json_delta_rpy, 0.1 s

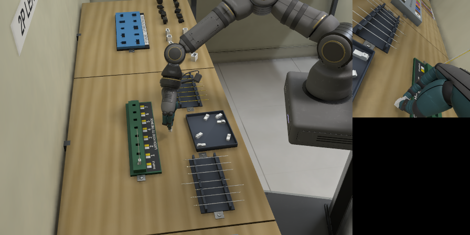R 532 146 847, 0 0 -100, 10 99 0, 0, tips 13 32 104, 13 47 106, 6 37 56. Base. Camera 364 1084 1647, 12 -77 -63, -99 -16 0

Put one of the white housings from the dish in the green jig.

{"arm": {"position": {"x": 5.1, "y": 8.2, "z": 2.3}, "rotation": {"roll": 0.2, "pitch": -0.1, "yaw": -5.2}}}
